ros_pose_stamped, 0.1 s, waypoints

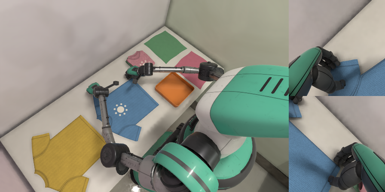R 574 -116 16, 0 -1 -100, 99 13 0, 39, tips 15 20 125, 21 74 126, 4 73 126, -12 74 122, -28 76 109. L 638 114 16, 0 0 -100, -99 15 -1, 38, tips 15 -20 125, 21 -73 126, 4 -73 125, -12 -74 122, -28 -76 109. Base. Camera 140 344 992, 26 -39 -88, -71 -69 10
right_pose: {position: {x: 0.5740, y: -0.1163, z: 0.0155}, orientation: {x: 0.658, y: 0.753, z: -0.003, w: 0.001}}
right_gripper: {position: 0.0386}
right_thumb: {thumb_x: 0.0146, thumb_y: 0.0200, thumb_z: 0.1246}
right_index: {index_x: 0.0209, index_y: 0.0739, index_z: 0.1256}
right_middle: {middle_x: 0.0041, middle_y: 0.0733, middle_z: 0.1256}
right_ring: {ring_x: -0.0124, ring_y: 0.0739, ring_z: 0.1218}
right_little: {little_x: -0.0275, little_y: 0.0756, little_z: 0.1091}
left_pose: {position: {x: 0.6384, y: 0.1135, z: 0.0162}, orientation: {x: -0.653, y: 0.757, z: -0.003, w: 0.001}}
left_gripper: {position: 0.0380}
left_thumb: {thumb_x: 0.0147, thumb_y: -0.0200, thumb_z: 0.1249}
left_index: {index_x: 0.0211, index_y: -0.0729, index_z: 0.1258}
left_middle: {middle_x: 0.0041, middle_y: -0.0731, middle_z: 0.1254}
left_ring: {ring_x: -0.0124, ring_y: -0.0739, ring_z: 0.1217}
left_little: {little_x: -0.0275, little_y: -0.0756, little_z: 0.1091}
base: {forward: 0.0000, left: 0.0000, turn_left: 0.000}

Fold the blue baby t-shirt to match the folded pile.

right_pose: {position: {x: 0.5740, y: -0.1167, z: 0.0111}, orientation: {x: 0.658, y: 0.753, z: -0.003, w: 0.001}}
right_gripper: {position: 0.0253}
right_thumb: {thumb_x: 0.0146, thumb_y: 0.0271, thumb_z: 0.1247}
right_index: {index_x: 0.0209, index_y: 0.0661, index_z: 0.1258}
right_middle: {middle_x: 0.0041, middle_y: 0.0646, middle_z: 0.1256}
right_ring: {ring_x: -0.0124, ring_y: 0.0662, ring_z: 0.1218}
right_little: {little_x: -0.0275, little_y: 0.0678, little_z: 0.1091}
left_pose: {position: {x: 0.6377, y: 0.1137, z: 0.0116}, orientation: {x: -0.653, y: 0.757, z: 0.000, w: -0.001}}
left_gripper: {position: 0.0217}
left_thumb: {thumb_x: 0.0146, thumb_y: -0.0295, thumb_z: 0.1250}
left_index: {index_x: 0.0209, index_y: -0.0625, index_z: 0.1260}
left_middle: {middle_x: 0.0041, middle_y: -0.0639, middle_z: 0.1256}
left_ring: {ring_x: -0.0124, ring_y: -0.0662, ring_z: 0.1217}
left_little: {little_x: -0.0276, little_y: -0.0678, little_z: 0.1091}
base: {forward: 0.0001, left: 0.0002, turn_left: 0.000}
